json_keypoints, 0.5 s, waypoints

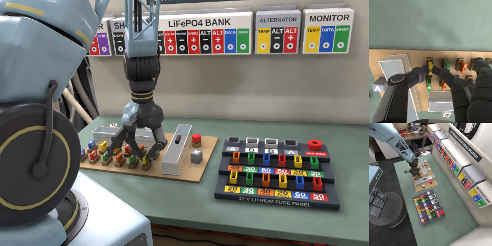R 480 305 54, -4 6 -100, -45 89 7, 1, tips 0 -14 174, 30 107 170, 0 11 177, -30 107 170. Camera -12 -388 527, 63 66 -41, 70 -71 -6
{"arm": {"points": [484.4, 298.2, 174.2, 485.0, 295.6, 53.8, 475.4, 314.5, 55.2], "thumb": [0.0, -13.7, 174.3], "index": [30.3, 107.0, 169.8], "middle": [0.0, 10.9, 177.3], "ring": [-30.3, 107.0, 169.8]}}

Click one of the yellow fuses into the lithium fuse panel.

{"arm": {"points": [501.4, 248.5, 224.7, 501.6, 246.4, 104.3, 492.5, 264.2, 105.6], "thumb": [0.0, 19.9, 153.8], "index": [30.3, 97.3, 175.7], "middle": [0.0, -40.2, 139.3], "ring": [-30.3, 97.3, 175.7]}}
